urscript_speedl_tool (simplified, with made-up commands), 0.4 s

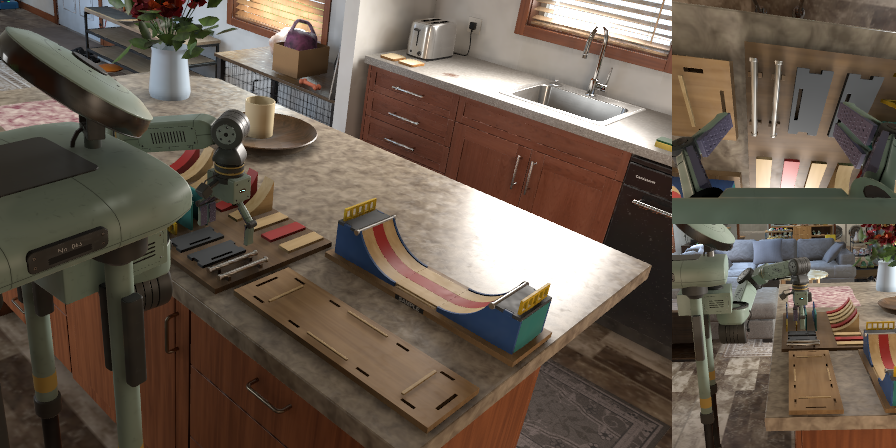R -167 742 1344, 0 100 0, -78 0 62, 120. Base. Camera 837, 5 46 89, 99 -10 0

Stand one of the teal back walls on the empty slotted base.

speedl(in_tool([-0.025, 0.055, -0.057, 0.00, 0.00, -0.39]), a=5)
rq_move(85)
set_base([0.001, -0.001, -0.001])
